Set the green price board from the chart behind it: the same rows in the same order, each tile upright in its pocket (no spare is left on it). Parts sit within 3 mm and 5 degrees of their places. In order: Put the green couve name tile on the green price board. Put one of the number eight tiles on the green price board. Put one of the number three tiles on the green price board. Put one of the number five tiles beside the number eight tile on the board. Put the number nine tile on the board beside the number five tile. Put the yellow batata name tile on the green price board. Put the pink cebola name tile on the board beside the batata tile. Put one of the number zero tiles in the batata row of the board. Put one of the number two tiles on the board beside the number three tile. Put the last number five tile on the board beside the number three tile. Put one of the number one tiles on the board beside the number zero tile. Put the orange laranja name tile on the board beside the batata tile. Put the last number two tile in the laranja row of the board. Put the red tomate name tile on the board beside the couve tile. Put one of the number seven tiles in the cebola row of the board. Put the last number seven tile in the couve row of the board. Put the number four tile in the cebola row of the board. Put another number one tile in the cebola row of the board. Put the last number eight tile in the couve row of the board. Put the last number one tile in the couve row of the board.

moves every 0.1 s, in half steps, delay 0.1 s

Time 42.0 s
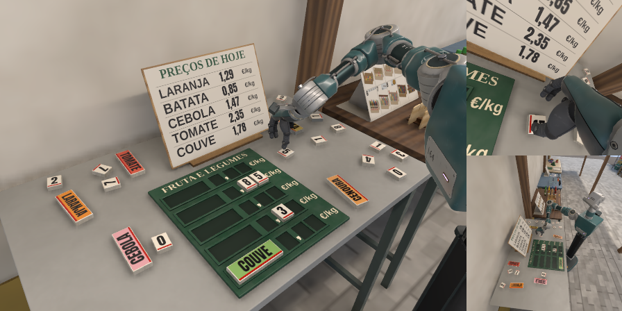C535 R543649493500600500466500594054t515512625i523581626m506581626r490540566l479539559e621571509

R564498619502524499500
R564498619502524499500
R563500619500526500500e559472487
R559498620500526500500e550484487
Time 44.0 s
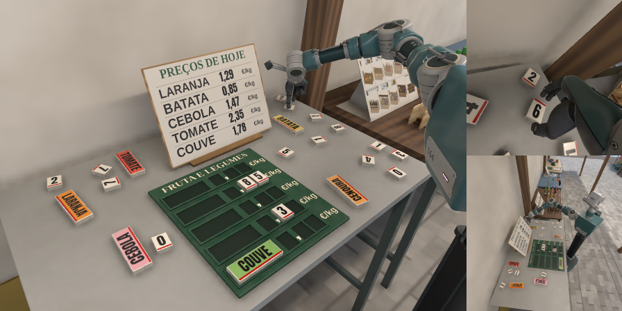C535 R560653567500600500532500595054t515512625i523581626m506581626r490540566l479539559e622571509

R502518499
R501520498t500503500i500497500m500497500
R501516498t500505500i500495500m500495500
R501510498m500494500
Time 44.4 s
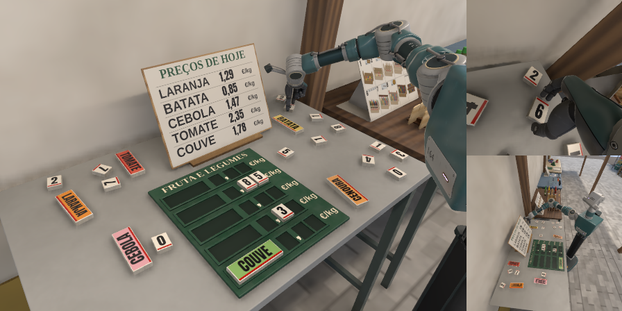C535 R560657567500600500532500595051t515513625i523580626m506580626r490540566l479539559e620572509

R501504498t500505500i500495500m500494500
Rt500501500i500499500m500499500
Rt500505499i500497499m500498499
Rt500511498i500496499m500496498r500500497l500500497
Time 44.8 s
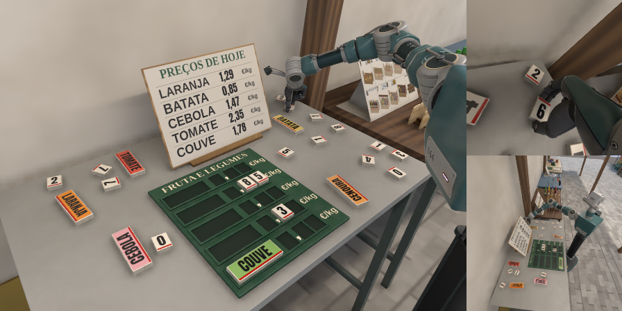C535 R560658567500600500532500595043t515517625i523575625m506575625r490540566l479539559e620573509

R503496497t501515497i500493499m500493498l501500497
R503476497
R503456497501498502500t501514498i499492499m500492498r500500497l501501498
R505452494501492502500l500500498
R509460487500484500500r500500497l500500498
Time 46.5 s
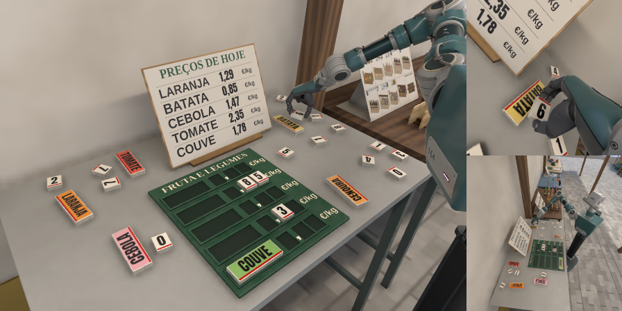C535 R562648529500600501410500544041t515518624i524574625m506574626r490542556l478542551e647550500

R477500436498446501500t501512498e492506507
R473500429498442501500
R467500416500430500500
R457500404500420500500
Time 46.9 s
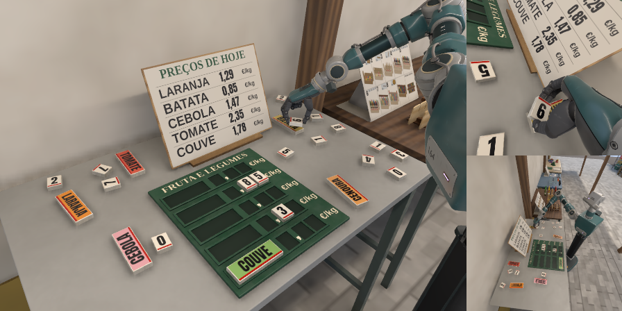C535 R557648515500600500400500504042t515518624i524574625m506574625r490543556l478542551e646554502

R449498400500416500500t501513498
R446498401500414500500
R444498402500414500500
R441498407500414500500
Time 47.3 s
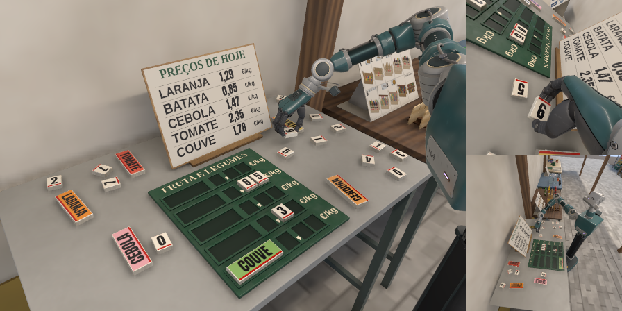C535 R547648496500600500415500447042t515518624i524574625m506574625r490543556l478542551e636564507

R440498411500414500500
R438500416500414500500
R437498421501414502500
R437498427501414502500
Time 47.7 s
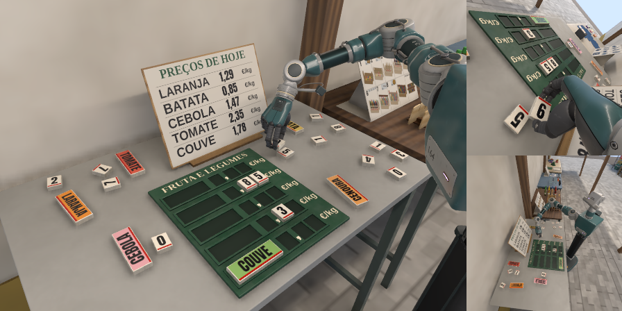C535 R534648478500600500461500408042t515518624i524574625m506574625r490543556l478542551e612574509

R436498433502414499500
R437498442502416499500e361532466
R439500449502418499500e365526454
R445502462502424499500e376518447
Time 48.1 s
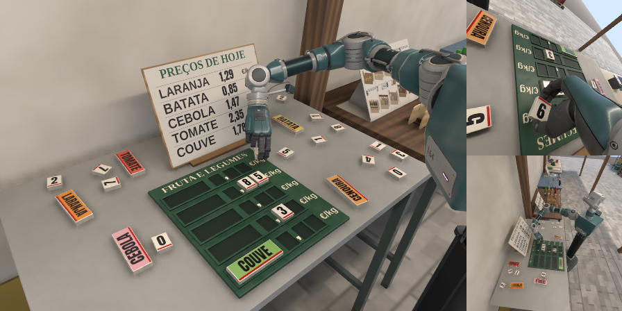C535 R520648465500600500521500402042t515518624i524574625m506574625r490543556l478542551e584581503

R454506472502434499500
R466508483500450500500
R480512489501468502500
R490512495502482501500
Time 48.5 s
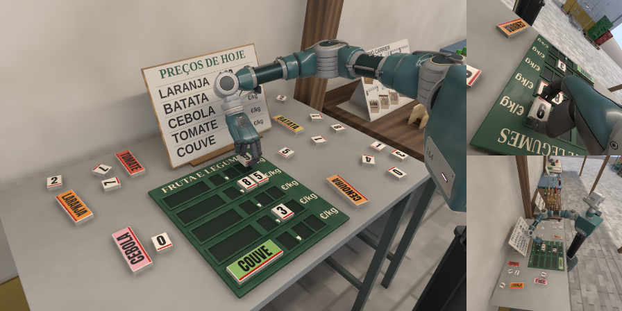C535 R511649460500600499560499420042t515518624i524574625m506574625r490543556l478542551e568584494

hold
hold
hold
R501504498500502500500
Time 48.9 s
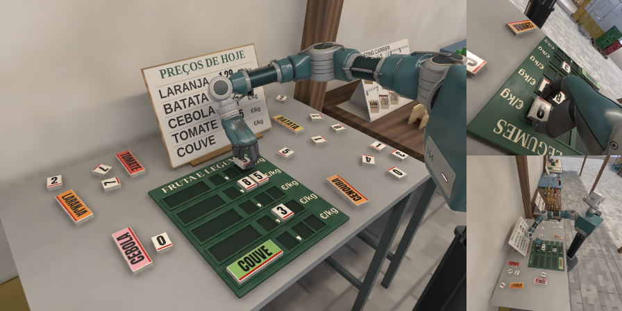C535 R510651460500600500564500423042t515518624i524574625m506574625r490543556l478542551e567584493

R501510498
R501514498500502500500
R501516498t501510498i499495499m500495499
R501514498t500503500i500498500m500498500
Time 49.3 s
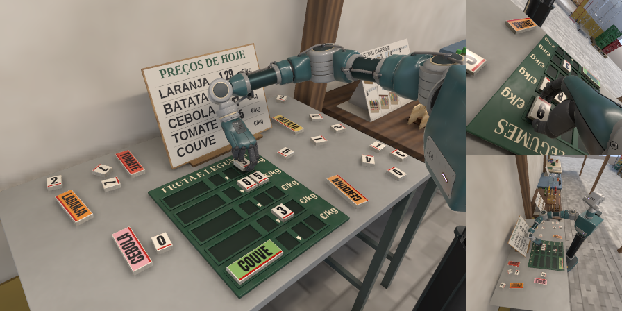C535 R510654460500600500563500423042t515518624i523574625m506574625r490543556l478542551e567585493

R503510497t500499500i500501500m500501500
Rt500499500i500502500
Rt500499500i500502500m500502500
R501498498t500498500i500503500m500503500
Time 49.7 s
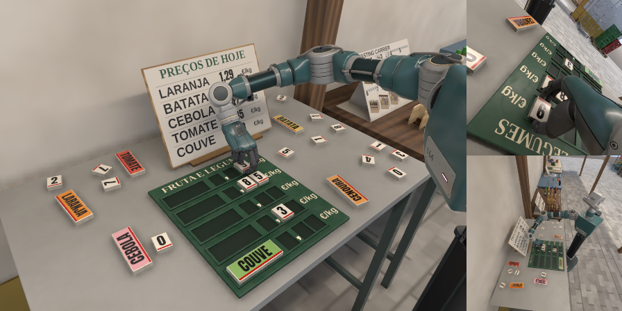C535 R510655460500600500563500423045t515516624i523576625m506576625r490543556l478542551e567586492

Rt500496500i500504500m500505500r500499501l500499501
Ri500504500r500499502
Rt500498500r500498506l500499504
R501496498r500499504l501499504
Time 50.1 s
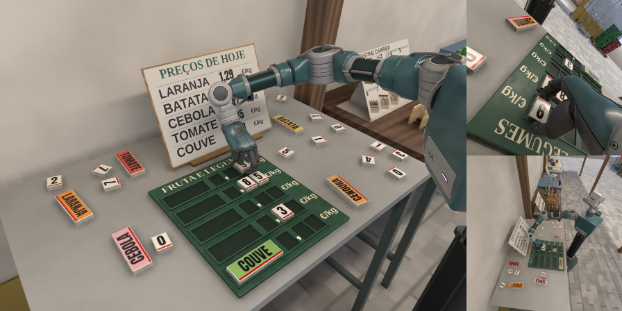C535 R510655460500600500563500423053t515512624i524580625m506581625r490541558l478541552e567586492

R501484498l501499506
R504470499500502500500r500499505
R514468504500506500500l500499504
R527474513500514500500r500500504l500500502
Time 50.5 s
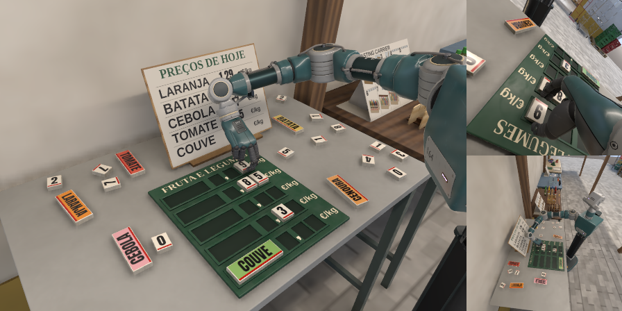C535 R510651460500600500562500422054t515512624i524581625m506581625r490540564l479539558e568584494

R546482530500528500500e562482540
R566490545500542500500e593478552
R587496568498558501500
R600498585498570501500
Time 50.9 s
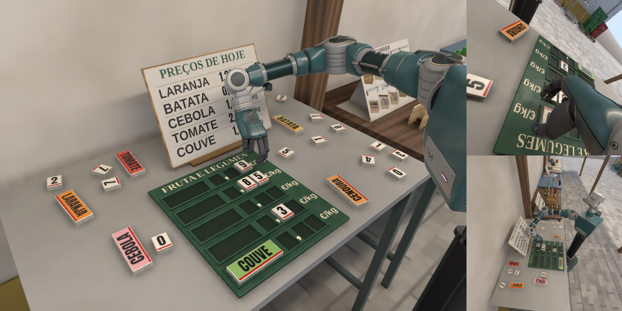C535 R523648470500600500538500407054t515512624i524581625m506581625r490540566l478539559e587580504

R603498601498580501500
R599498608500582500500
R589500617500582500500
R580500622500582500500
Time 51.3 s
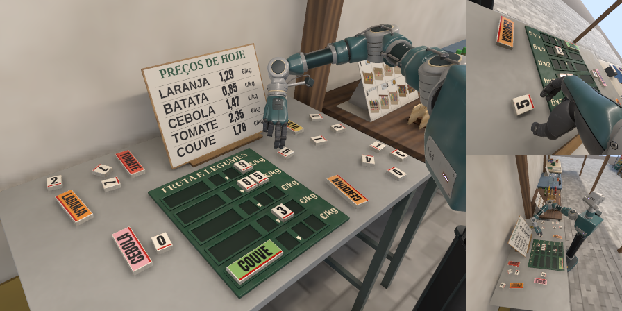C535 R543648492500600500481500402054t515512624i524581625m506581625r490540566l479539559e619572509

R567502628498580501500
R559504627498576501500
R543508610500566500500
R531510591502552499500e525496495
